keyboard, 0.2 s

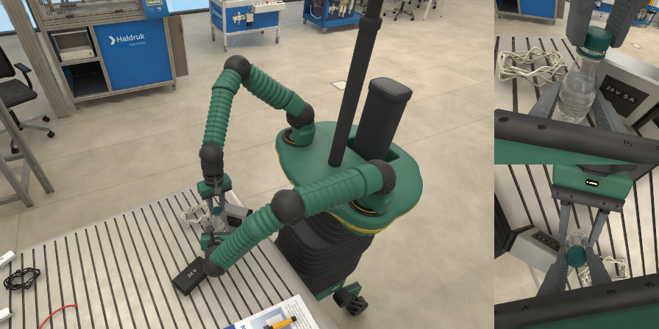R -107 870 741, 1 100 0, -89 1 -46, 31. L -106 965 740, -5 42 91, 100 0 5, 51. Base. Camera 1009, 0 66 75, 100 -1 0

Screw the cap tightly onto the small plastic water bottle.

R> w1 e22 z14 L> x10
